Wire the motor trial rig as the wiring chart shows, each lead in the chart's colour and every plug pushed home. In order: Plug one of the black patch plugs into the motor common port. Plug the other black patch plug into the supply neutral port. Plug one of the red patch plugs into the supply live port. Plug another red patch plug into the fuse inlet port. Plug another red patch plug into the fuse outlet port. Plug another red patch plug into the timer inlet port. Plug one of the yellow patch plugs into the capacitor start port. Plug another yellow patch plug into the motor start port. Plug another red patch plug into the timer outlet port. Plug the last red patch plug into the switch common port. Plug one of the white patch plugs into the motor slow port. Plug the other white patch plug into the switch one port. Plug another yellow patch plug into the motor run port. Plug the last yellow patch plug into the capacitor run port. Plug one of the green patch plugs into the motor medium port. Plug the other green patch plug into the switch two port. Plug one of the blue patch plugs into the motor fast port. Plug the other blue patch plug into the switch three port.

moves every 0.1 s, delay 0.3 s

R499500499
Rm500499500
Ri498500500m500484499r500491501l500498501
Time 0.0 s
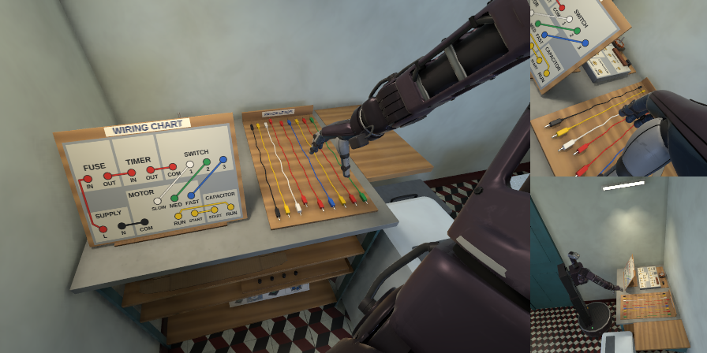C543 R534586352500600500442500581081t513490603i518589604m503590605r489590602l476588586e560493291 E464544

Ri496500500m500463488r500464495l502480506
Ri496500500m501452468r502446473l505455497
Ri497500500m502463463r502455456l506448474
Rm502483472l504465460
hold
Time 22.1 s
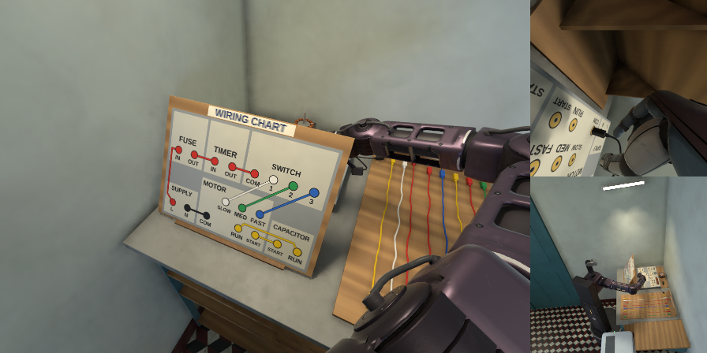C543 R521601372463561570412502452012t512522605i513557605m506536561r492534554l482533549e589541302 E464544

R543493494500519495500
R539495496500519495500
R534497499501519495500
R530498500502519495500
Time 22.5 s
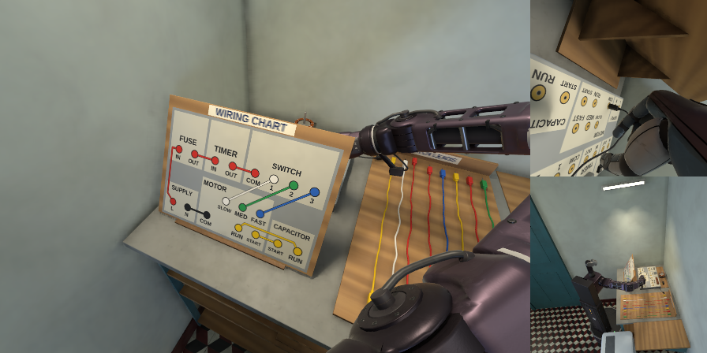C543 R542596370487563576403509476011t512522605i513557605m505536562r492534555l482533550e592529291 E464544

R526500501502519496500
R523502503502519497500
R521503505502520498500
R518504506503520498500
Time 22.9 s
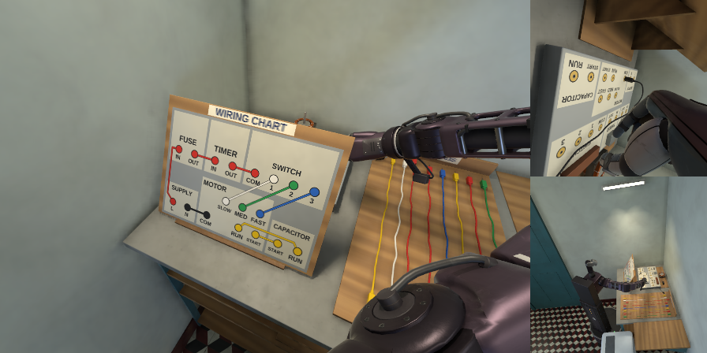C543 R557595370512562578401515503011t512522605i513557605m505536562r492534555l482533550e594525285 E464544

R515505507503519498500
R513506509503519499500
R511507511503519500500
R510507513503519500500
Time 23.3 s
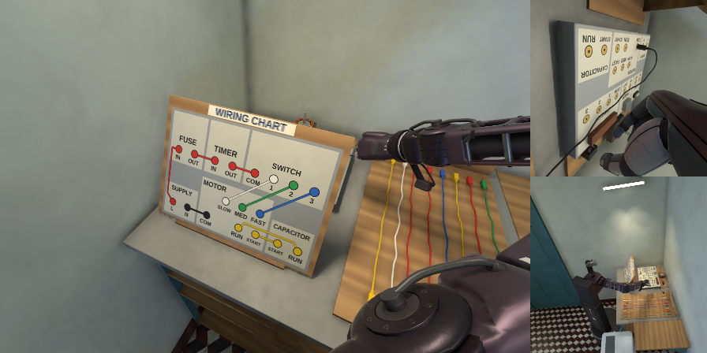C543 R566596372535559573406517530011t512522605i513557605m505536562r492534555l482533550e595527284 E464544

R508507514503519500500
R507507515504520501500
R506507516504520502500
R505507517503519502500
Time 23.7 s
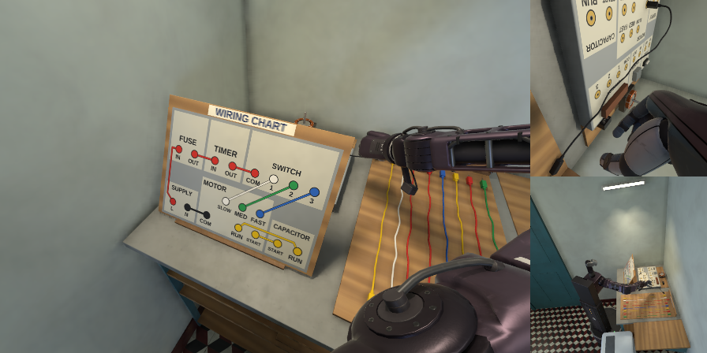C543 R572599376553556563418516555011t512522605i513557605m505536562r492534555l482533550e595533289 E464544

R505507518503519502500
R504507519503519503500
R504507521503519504500
R504507521503519504500
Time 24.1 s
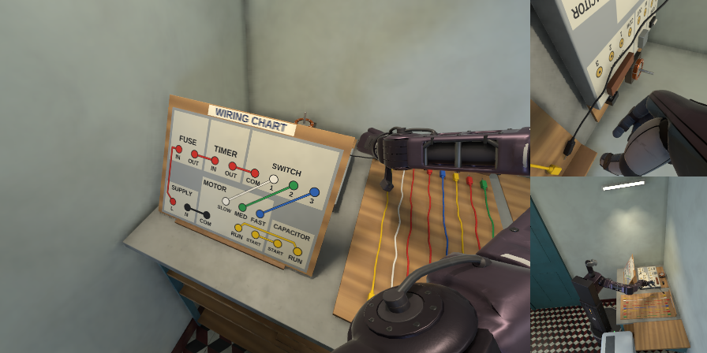C543 R575602382567556549436511576011t512522605i513557605m505536562r492534555l482533550e593542296 E464544

R504507521502519504500
R504506521502519504500
R505506521502518505500
R506507520502518505500
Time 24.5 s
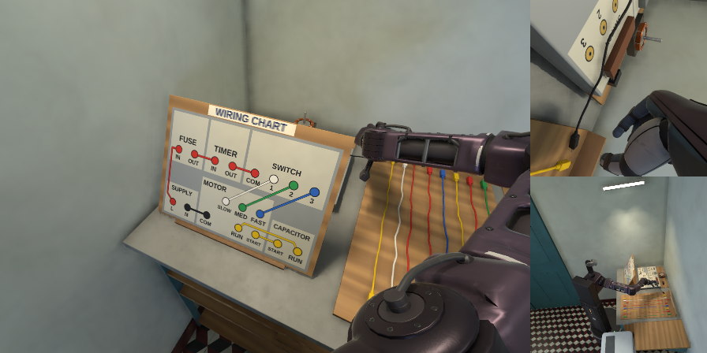C543 R578606390575558531458505591011t512522605i513557605m505536562r492534555l482533550e588554304 E464544

R506509517501516505500
R506510513501513504500
R504507507501507502500
hold
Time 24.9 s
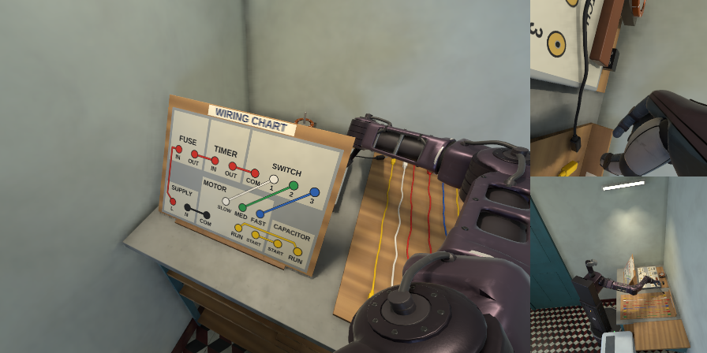C543 R581609398576564512483501599011t512522605i513557605m505536562r492534555l482533550e580565312 E464544

hold
hold
hold
hold
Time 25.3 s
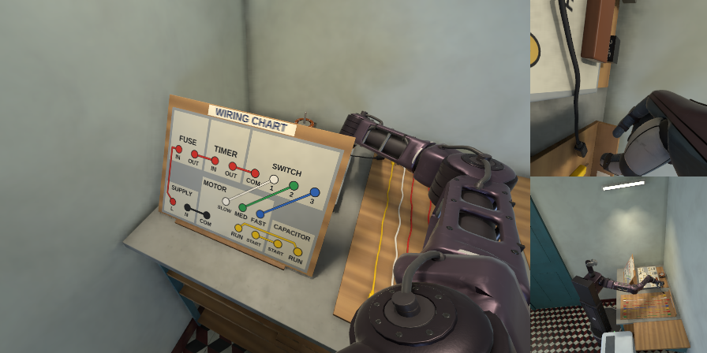C543 R582612401575566506492501600011t512522605i513557605m505536562r492534555l482533550e577567314 E464544

R499499500
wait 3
R508506499500496504500
R516514499499492507500
R519520499499490509500
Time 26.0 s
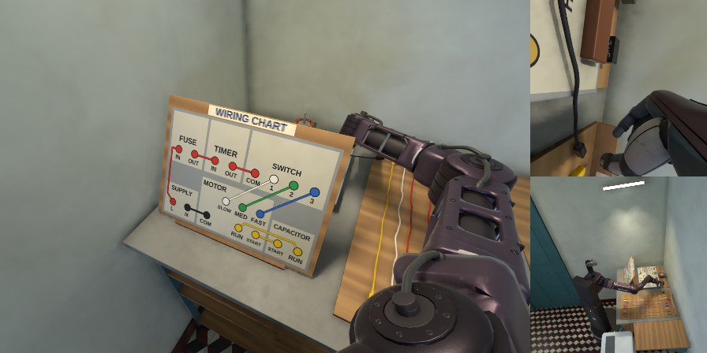C543 R582612401575566506491500600011t512522605i513557605m505536562r492534555l482533550e577568314 E464544

R515521499499490509500
R509516499500493506500
R504511499
R501506499
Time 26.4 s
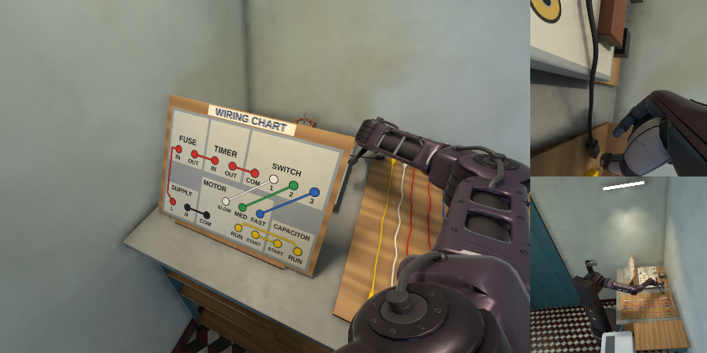C543 R588619401566574514479500598011t512522605i513557605m505536562r492534555l482533550e581565311 E464544

R500503499
hold
hold
Rt500505500i500495500
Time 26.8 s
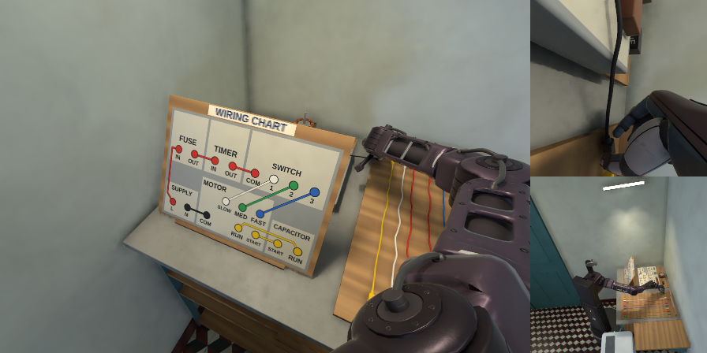C543 R589623401564575516477500597011t512522605i513557605m505536562r492534555l482533550e582566310 E464544

hold
Rt500505500i500495500
Rt500505500i500494500
Rt500505500
Rt501505500i501494500
